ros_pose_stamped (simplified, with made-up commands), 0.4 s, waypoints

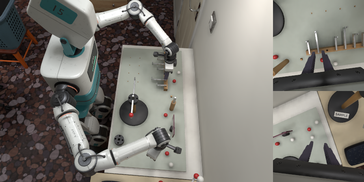R 492 -387 157, 0 0 -100, -51 -86 0, 44. L 552 128 101, -1 1 -100, 1 100 1, 26. Base. Camera 414 -648 1235, -4 50 -87, 100 6 0
right_pose: {position: {x: 0.4924, y: -0.3875, z: 0.1570}, orientation: {x: 0.964, y: -0.264, z: 0.001, w: 0.001}}
right_gripper: {position: 0.0437}
left_pose: {position: {x: 0.5521, y: 0.1282, z: 0.1006}, orientation: {x: -0.006, y: -1.000, z: -0.004, w: 0.003}}
left_gripper: {position: 0.0258}
base: {forward: 0.0000, left: 0.0000, turn_left: 0.000}

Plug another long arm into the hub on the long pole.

right_pose: {position: {x: 0.4924, y: -0.3874, z: 0.1570}, orientation: {x: 0.964, y: -0.264, z: 0.001, w: 0.001}}
left_pose: {position: {x: 0.5521, y: 0.1276, z: 0.0545}, orientation: {x: -0.005, y: -1.000, z: -0.002, w: -0.002}}
